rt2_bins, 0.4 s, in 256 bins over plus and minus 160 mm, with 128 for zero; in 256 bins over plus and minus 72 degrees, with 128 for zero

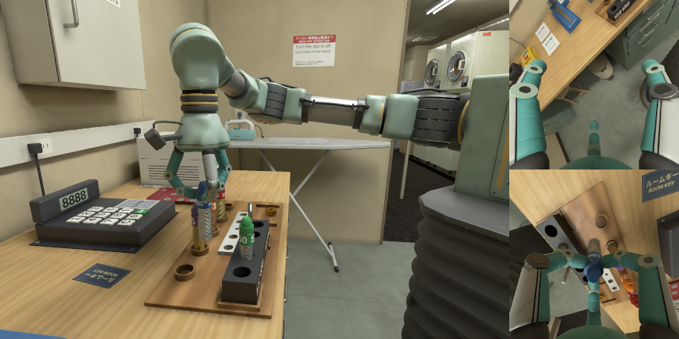R 519 -321 146, 0 0 -100, -4 -100 0, 21, tips 0 -19 131, 16 9 132, -16 9 131. L 379 180 265, 48 -55 -68, -78 -62 -4, 142, tips 0 82 147, 71 -41 147, -71 -41 147. Base. Camera 646 121 308, -44 -86 -23, -89 46 0

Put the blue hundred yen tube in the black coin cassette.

0 72 125 123 128 128 128 244 128 128 128 128 128 128 128 128 128 128 127 128 128 128 128 0 128 128 128 128 128 128 128 128 128 128 128 128
